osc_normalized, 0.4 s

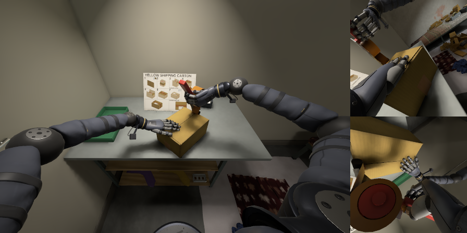R 606 -273 1080, 93 35 -14, -36 74 -57, 17, tips 16 29 124, 21 59 125, 4 61 125, -13 62 121, -30 61 110. L 560 -105 862, -6 -33 -94, 15 93 -34, 30, tips 56 -104 74, 27 -144 96, 4 -153 102, -18 -145 97, -40 -123 85. Base. Head -19 41. Camera 128 -27 1399, 71 -24 -66, -32 -95 0

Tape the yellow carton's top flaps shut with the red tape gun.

[-0.123, 0.279, -0.088, -0.004, 0.004, -0.006, 0.96, 0.000, 0.000, 0.000, 0.000, 0.000, 0.000, 0.000, 0.000, 0.000, 0.000, 0.000, 0.000, 0.016, -0.011, -0.004, 0.000, 0.000, 0.000, 0.000, 0.000, 0.000, 0.68, 0.000, 0.000, 0.000, 0.000, 0.000, 0.000, -0.002, 0.005, 0.009, 0.000, 0.000, 0.000, 0.000, 0.000, 0.000, 0.000, 0.000, 0.000, 0.000, 0.000]
